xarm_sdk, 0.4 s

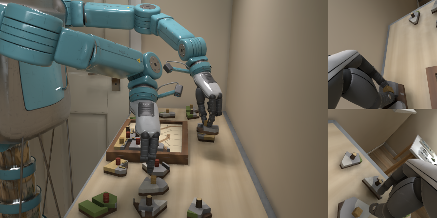R 505 -198 83, 0 0 -100, 29 -96 0, 11, tips 15 29 125, 16 65 125, 6 43 74. L 599 68 117, 2 2 -100, -71 71 0, 2, tips 15 -33 124, 16 -57 126, 7 -43 70. Base. Camera 691 -848 377, -23 94 -24, 97 24 2
right.set_servo_cartesian([504.6, -198.1, 83.1, 180.0, 0.0, 16.8])
right.set_gripper_position(94)
right.move_thumb(15.3, 28.8, 124.6)
right.move_index(15.7, 65.3, 125.3)
right.move_middle(6.2, 43.4, 74.2)
left.set_servo_cartesian([599.1, 68.0, 117.0, -179.9, 1.4, -135.1])
left.set_gripper_position(16)
left.move_thumb(15.3, -33.4, 124.0)
left.move_index(15.9, -57.0, 125.6)
left.move_middle(6.5, -43.5, 69.8)
base.move(0.0, 0.0, 0.0)

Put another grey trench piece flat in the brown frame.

right.set_servo_cartesian([505.2, -173.7, 71.4, 180.0, 0.0, 13.3])
right.set_gripper_position(97)
right.move_thumb(15.4, 28.6, 124.6)
right.move_index(15.6, 65.2, 125.2)
right.move_middle(6.7, 44.0, 74.2)
left.set_servo_cartesian([544.4, 69.5, 116.3, -180.3, 2.9, -168.7])
left.set_gripper_position(1)
left.move_thumb(15.4, -37.1, 123.1)
left.move_index(16.4, -53.3, 124.6)
left.move_middle(6.5, -43.4, 69.6)
